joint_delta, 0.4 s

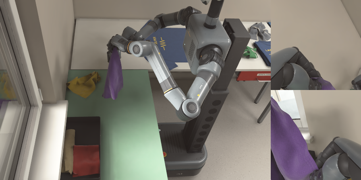R joints 26 51 -40 122 45 -42 71, 553 -19 1078, -5 72 -69, 99 12 6, 0, tips 15 40 124, 24 48 124, 6 48 125, -13 47 121. L joints 39 61 -21 130 64 -51 30, 559 67 1273, 29 -43 -85, -67 54 -50, 0, tips 15 -41 123, 24 -49 124, 6 -50 125, -13 -48 121. Torso joints 755. Base. Camera 616 1203 2133, -12 -69 -72, -99 9 8

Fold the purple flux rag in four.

R525521502534413403535500t506531484i498482491m500490494r500500500 L474484498505416484613500t506471485i498518492m500509495r500500500
